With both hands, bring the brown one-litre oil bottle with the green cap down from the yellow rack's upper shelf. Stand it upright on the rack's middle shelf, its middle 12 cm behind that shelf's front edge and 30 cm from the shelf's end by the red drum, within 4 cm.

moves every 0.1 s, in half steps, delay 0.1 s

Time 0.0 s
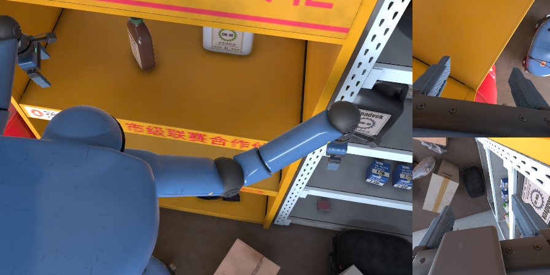C561 R599766389518598512519485597094e519740357 L378770462512598516515514402094e359744380

hold
R494500498 L500498500
R485504495503502500500 L501498498500500497500
R468508491508504499500 L504494498501498496500
R447514488513508498500 L505492497501498493500
R424516493518510500500 L508490494501498490500
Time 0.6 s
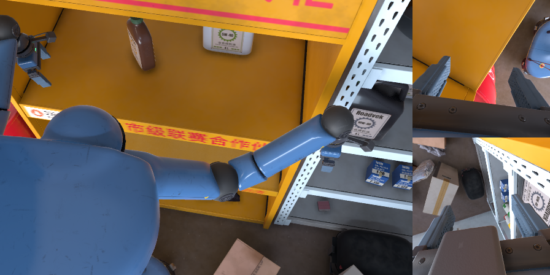C561 R594767388519597515521481596094e516744355 L379769462514598517516514402094e358744380

R404518501524512503500 L511488494501496487500
R393516516526514504500 L514484493502494486500
R387512532528514508500 L514484493500494484500
R388506546528514511500 L514486493500496484500
R394502559528514514500 L514486493502496486500
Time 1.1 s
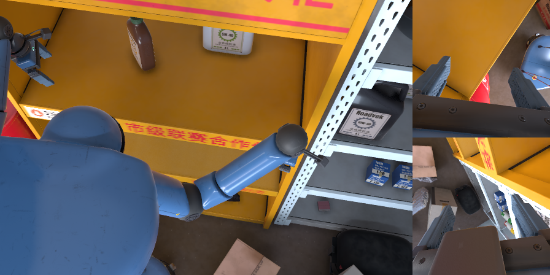C561 R566771392519592535534460585094e494760348 L382765460526595518522512403094e357745379

R398498568527512515500 L514486493501496487500
R402496574524512518500 L514486493501496487500
R405494579523510520500 L512486495501496487500
R408490582523510520500 L512488495501496487500
R411488584521508521500 L512488495501496487500
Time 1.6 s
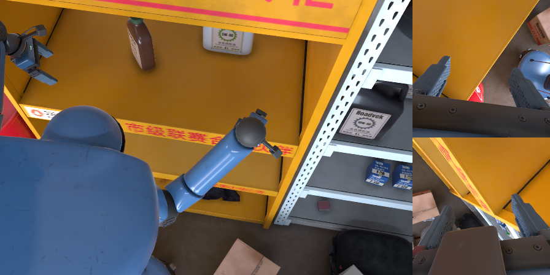C561 R539770411511584553550449570094e477767346 L386761459537591520527510404094e356747378

R412486586520508523500 L511488494501496487500
R415484588519508524500 L510486495501498487500
R417484590517506526500 L510488495501498487500
R417484590516506527500 L511488496502496489500
R416482591516506527500 L511488496501496490500
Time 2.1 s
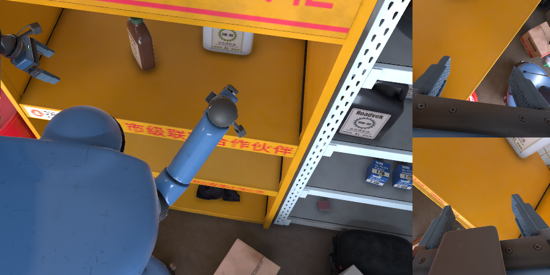C561 R515766435498575567566451557094e470768348 L389758457547586522531507405094e354748376

R417480590513506527500 L511488494501496490500
R417480590512504529500 L511488494501496487500
R417480590512504532500 L510488495501498487500
R415480588509504532500 L510488495501498490500
R415480588509502532500 L510488495501496490500
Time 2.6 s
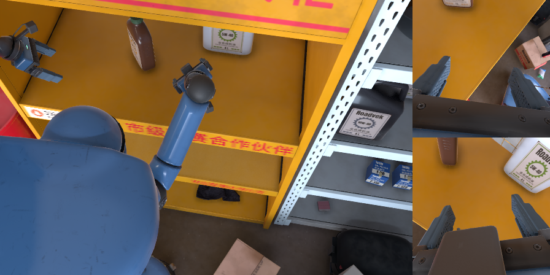C561 R491761459483564575581466548094e468767355 L392755456555580525535505407094e353750374

R414480587508502533500 L511488496501496487500
R415480580505502534500 L511488496501496487500
R420482571504502532500 L510488495501496490500
R432484560504500530500 L508488494501498493500
R444488547502500523500 L507490495501498493500
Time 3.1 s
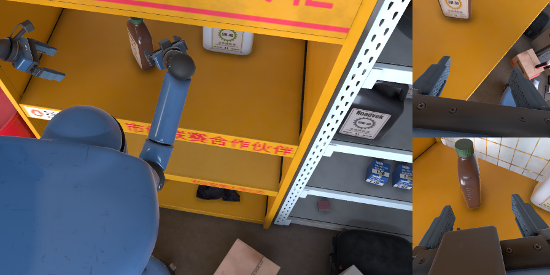C561 R469757480466552578589490545094e466764366 L394752455562574527539501408094e353752372

R458490533501500517500 L505494497501498493500
R474494520501500511500
R488496511500500506500 L501498498
hold
hold
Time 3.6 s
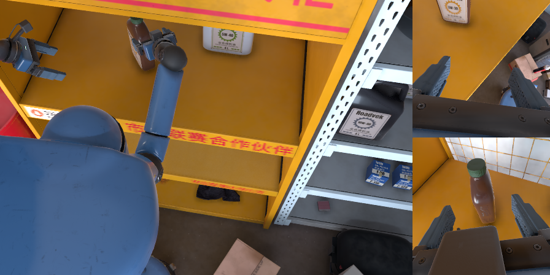C561 R460755487461548578589500545094e465762371 L395751455564571528540500408094e352752371

hold
R500504500 L498504499
R500516500e500516500 L498516499e499516502
R498530499e500534500 L500530500e499532502
R500542500e500542500 L500544500e500542500
R500552500e500542497 L502552501e498544496
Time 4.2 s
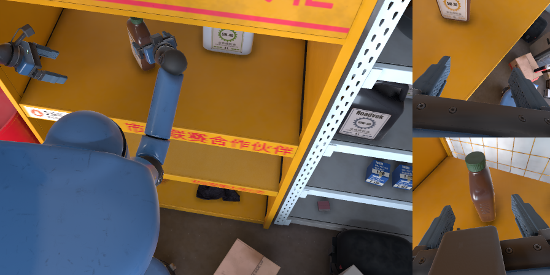C561 R460760487461548578589500545094e465765371 L395756454564572528540500408094e352756371

R500548500e500542497 L500548500e500542497
R500538500e500540500 L500538500e499540502
R500536500e502540501 L498536499e499540502
R500538500e500540500 L498538499e499540502
R500538500e500540500 L500538500e499540502
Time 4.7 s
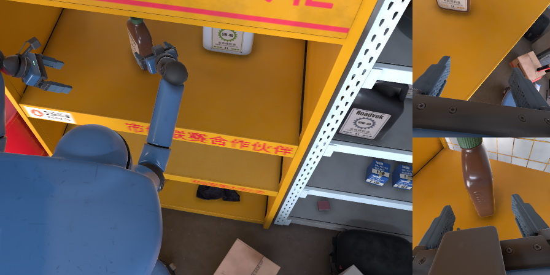C561 R460773487461548578589500545094e465777371 L395768455564572528540500408094e352768371

R500538500e500540500 L500538500e500540503
R501532498e500540503 L500532500e499538504
R501516498e502528504 L500516500e500526506
hold
hold
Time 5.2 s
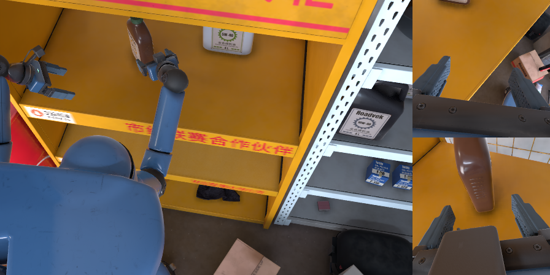C561 R461780487461548579589500545094e465787371 L395776455564571528540500408094e352778371

hold
R498502499
hold
R497504503
R495506509
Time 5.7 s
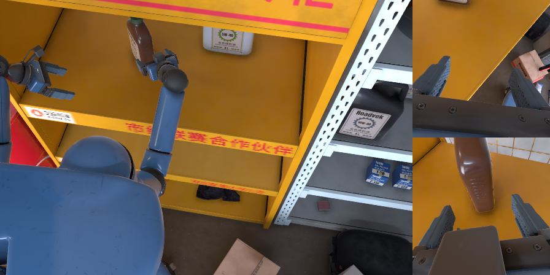C561 R460780487461548578589500545094e465787371 L395776455564572528540500408094e352778371

R490510523
R483520538
R478528547
R475530553
R475530550
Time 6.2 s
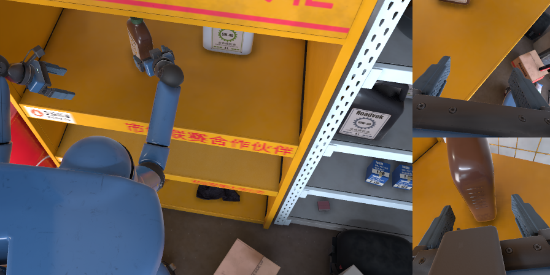C561 R456786496460548578589500545094e464785376 L395776455564572528540500408094e352778371

R479526543
R484518531500500500481
R490510518
R495504509
R497502503
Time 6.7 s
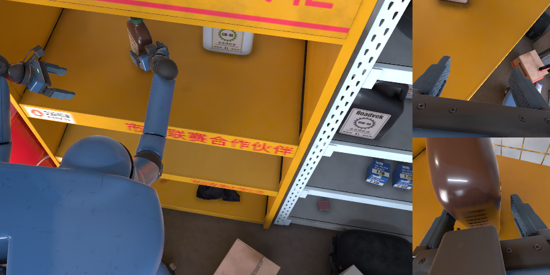C561 R451791505460548578589500545084e463781382 L395776455564572528540500408094e352778371

hold
hold
R501500498500500500481
hold
hold
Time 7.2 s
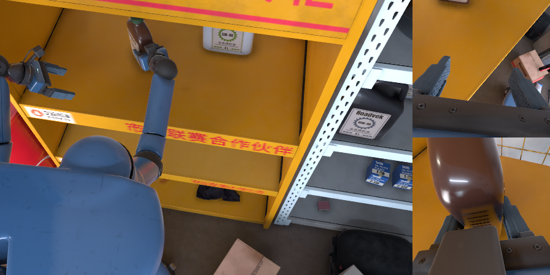C561 R451791506460548578589500545060e463781383 L395776455564572528540500408094e352778371

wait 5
R503500500
hold
hold
hold
R498500496500498500500
R494500489500492500500
R484498478500484500500
R477500469500476500500
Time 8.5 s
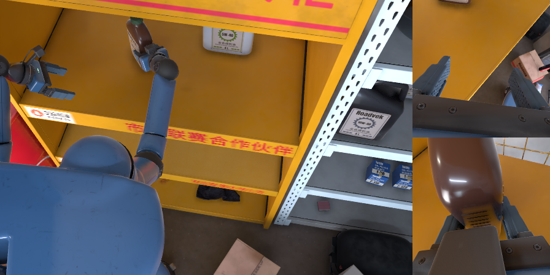C561 R451791504457548577587500549059e463781382 L395776455564572528540500408094e352778371

R469500462500470500500
R466500457500466500500
R466498457500464500500
R466500460500464500500 L500500500
R468498464500464500500
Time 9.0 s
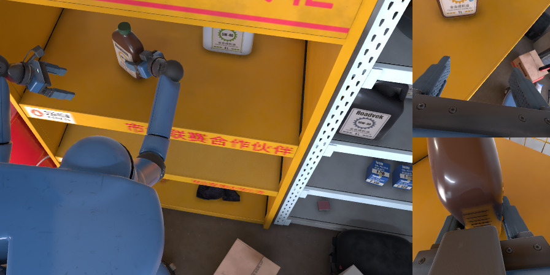C561 R442791494436548560568500573059e464781382 L395776455564572528540500408094e352778371

R469498462500464500500
R471498467500464500500
R471498467500464500500
R472498468500464500500
R471498467500464500500
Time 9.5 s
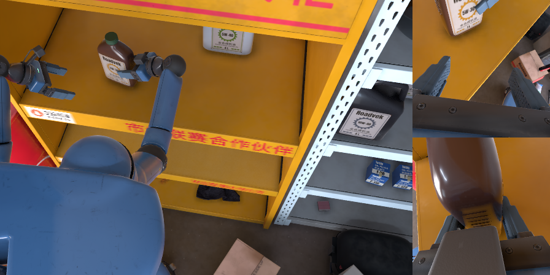C561 R434792484419548534539500592059e466778386 L395776455564572528540500408094e352778371

R471498469502464501500 L500502506
R472498471502464501500 L503504518498502499500
R475498473500466500500 L507508538500506497500
R476498476500468500500 L512514556502510494500
R479498479500474500500 L524520558504518490500
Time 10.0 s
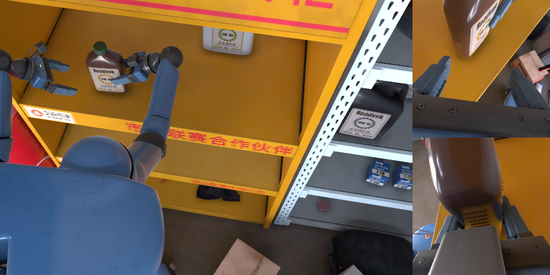C561 R427791476412548505506500600059e465772394 L397778461566571526537500407094e353775375

R483498483500480500500 L538522551506522487500
R489498488500486500500 L548522536506524484500
R495498493500492500500 L553520522504524483500
R498498496500496500500 L549516511505520485500
L540512503504514490481
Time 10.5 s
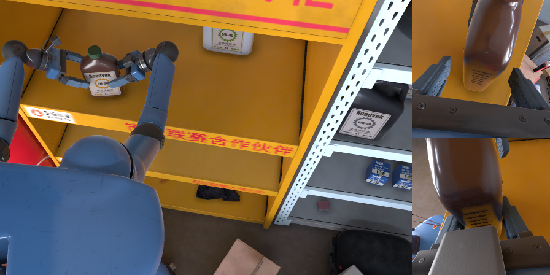C561 R423792473412547492491501600059e464768399 L408784472579560513516499401094e354765385

L525508498501508493500
L514502499501506496500
L506502500
hold
hold
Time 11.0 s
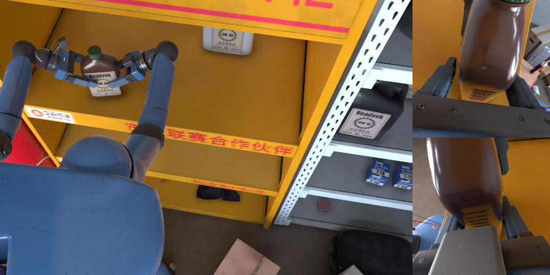C561 R423792473412547492491501600059e464768399 L413786472582556508510500400075e356761388

L500496497500500500481
L500498497
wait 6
R497496497
hold
hold
R497490497 L500492497
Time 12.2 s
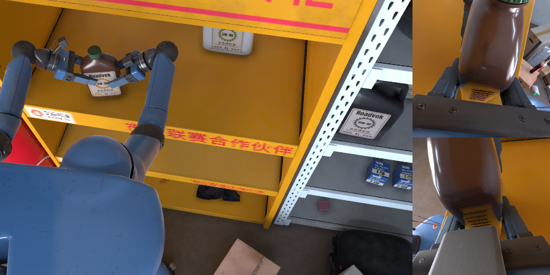C561 R423792473412547492491501600058e464768399 L413786472582556508509500400059e356761388

R497484497 L500486497
R498472499 L501472498
R500462497 L501464498
R500464497 L503468497
R500474497 L503478497
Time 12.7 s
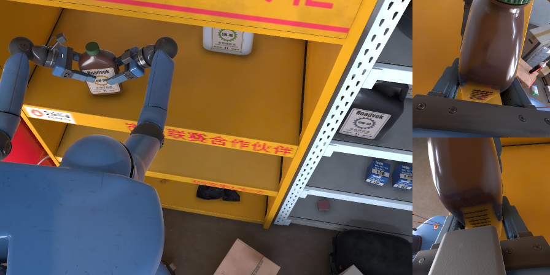C561 R423786473413548492491501600058e464768399 L413781472582556508509500400059e356761389

L501486498
hold
hold
hold
R495496488 L499494489
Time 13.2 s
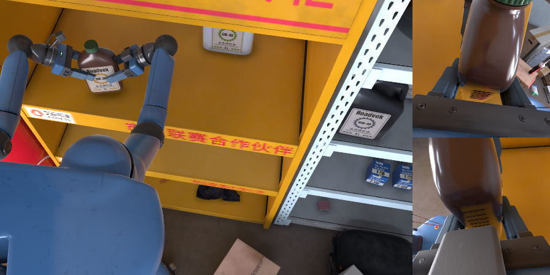C561 R423784473412548492491501600058e464767399 L413780472582556508510500400059e356760389

R491494477 L494494476
R483496459 L484494460
R473496442 L478494443
R466496426 L469496426
R463496412 L467494413
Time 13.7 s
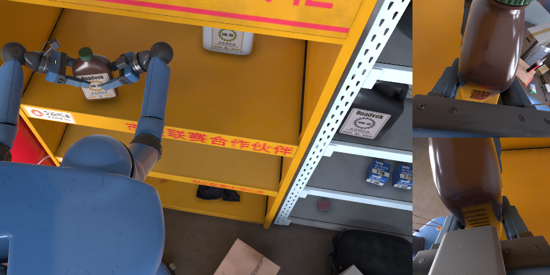C561 R419784464412548492491501600058e462774393 L409779463582556508510500400059e354768383

R461496408 L464496408
R461496408 L464496408
R461498408 L465496409
R460498409 L464498410
R460500409 L464500410
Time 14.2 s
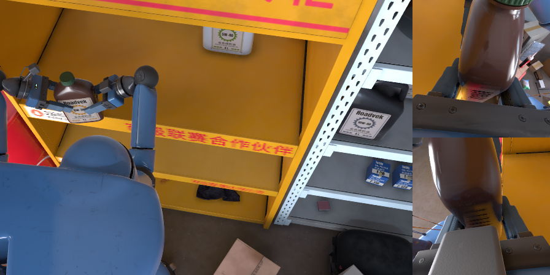C561 R409784439413548492491500600058e457787373 L399779438582556508510500400059e349783364

R460506409 L464506410
R464522416 L467520416
R469538426 L474536427
R478546449 L482546450
R488548471 L492548472
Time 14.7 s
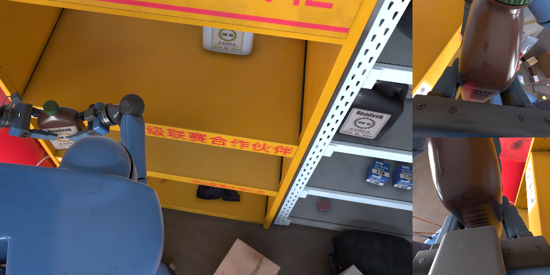C561 R399791418412548492492501600058e454794351 L389785417582556508510500400059e346792344

R495538488 L499538489
R498524496 L501524498
R498510499 L501510498
L501502498
hold
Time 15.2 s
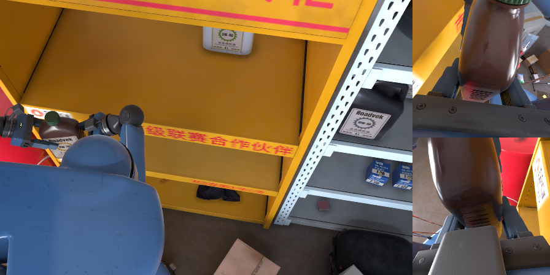C561 R399798415412547492492501600058e454795344 L389793414582556508510500400059e347794337

hold
R498498499
R500504500e499506504 L503504500e500506503
R500512500e499514504 L503512500e500514503
R498518499e499522504 L503520500e500522503
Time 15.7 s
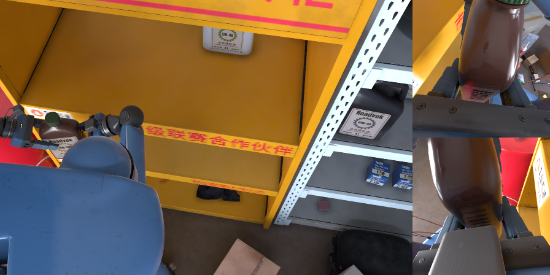C561 R399800415412547492491501600058e454796344 L389794414582556508510500401059e347794337

R498524499e499528504 L501524498e500528503
R498530499e499536504 L501532498e500536503
R498538499e499540504 L503538500e500540503
R500544500e500542503 L503544500e500542500
R498546499e499540502 L503548500e501542498
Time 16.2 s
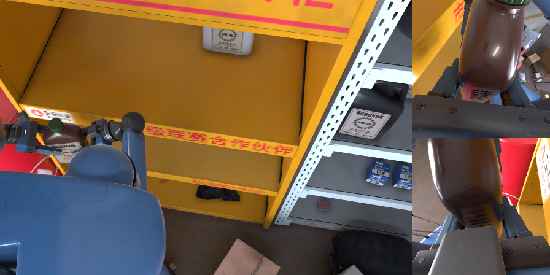C561 R399809415412547492491501600058e454804344 L388804414582556508510500401059e347803337

R498542499e500540503 L503544500e500540500
R498536499e499540504 L501538498e500540503
R498538499e499540504 L501538498e500540503
R498536499e499540504 L503536500e500540503
R500536500e499540504 L503536500e500540503
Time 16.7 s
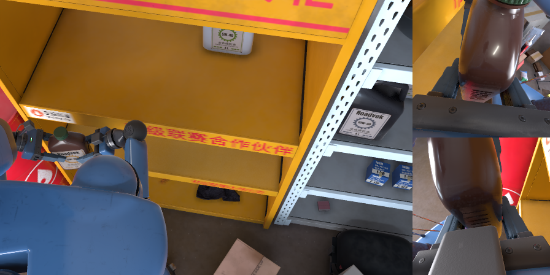C561 R398822415412547492491501600058e454816343 L388817414582556508510500401059e347814336

R498536499e499540504 L503538500e500540503
R498536499e499540504 L503536500e500540503
R498536499e500540503 L501538498e500540503
R498536499e499540504 L503536500e500540503
R498538499e500540503 L503540500e502540501
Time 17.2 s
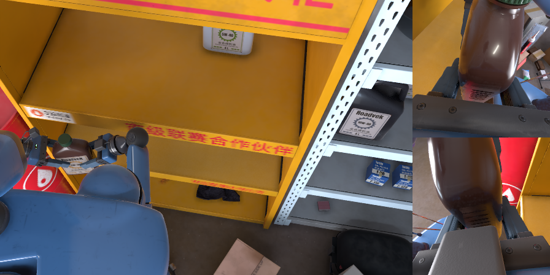C561 R398833415412548492491501600058e454827343 L388828414582556508510500401059e347826336

R498536499e500540503 L503538500e500540503
R498536499e499540504 L503536500e500540503
R498534499e499540504 L503534500e500540503
R498538499e500540503 L503538500e500540503
R498538499e499540504 L503538500e500540503
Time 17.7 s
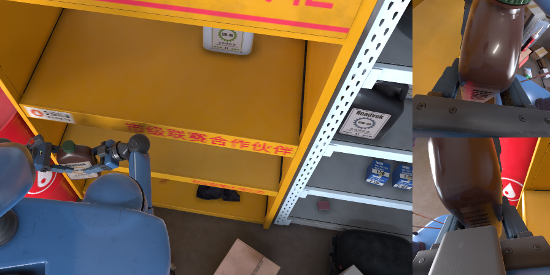C561 R399844415412547492491501600058e454838343 L388839414582556508510500400059e347837336

R498538499e500540503 L503538500e500540500
R498536499e499540504 L503536500e500540503
R498538499e500540503 L503538500e500540503
R498536499e499540504 L503536500e500540503
R498536499e499540504 L503536500e500540503
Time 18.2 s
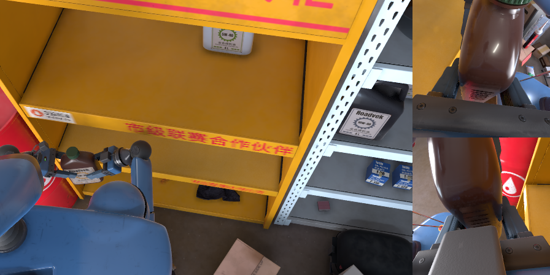C561 R399856415412547492491501600058e454850343 L388851414582556508510500400059e347848336

R498536499e499540504 L503536500e500540503
R498536499e499540504 L503536500e500540503
R498534499e499540504 L503536500e500540503
R498536499e499540504 L503538500e500540503
R498536499e499540504 L503538500e500540503
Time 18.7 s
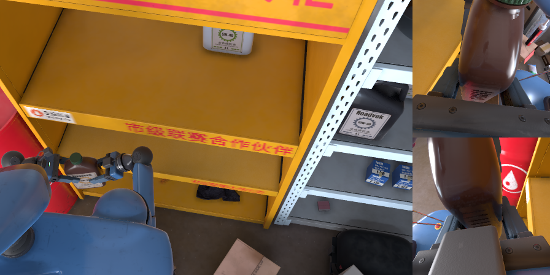C561 R399867415412548492492501600058e454861343 L388862414582556508510500400059e347859336

R498538499e499540504 L503538500e500540503
R498536499e499540504 L503538500e500540503
R498538499e499540504 L503538500e500540503
R498536499e499540504 L503536500e500540503
R498530499e500540506 L503530500e500540506
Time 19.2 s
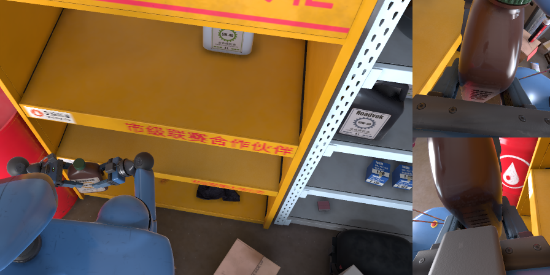C561 R399878415412548492491501600058e454872343 L388873414582556508510500400059e347871336

R500522500e499538507 L503524500e499538507
R500516500e499526507 L503516500e500526506
R498508499e499514504 L502508501e500512503
hold
R498498499
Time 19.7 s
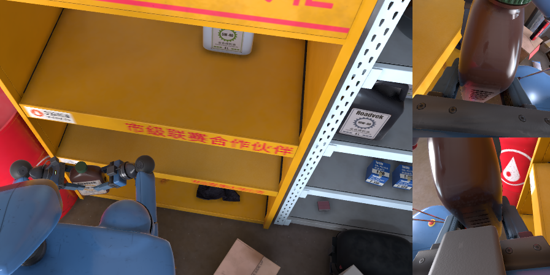C561 R399884415412547492492501600058e454881344 L388879414582556508510500400059e346879337

hold
L503500500
hold
R500498500
R502498507 L506498508
R507500519 L510500519
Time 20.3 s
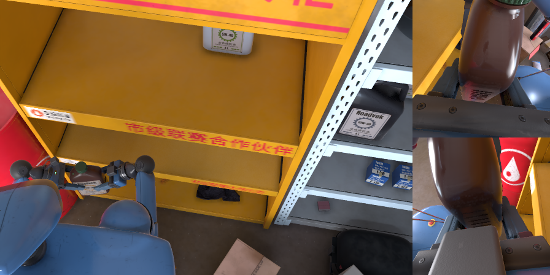C561 R399884415412548492491501600058e454881344 L389879414582556508510500400059e347879337

R515502537 L518502537
R522504554 L525506554
R531506572 L534508574
R536508587 L539508587
R539508595 L542508595
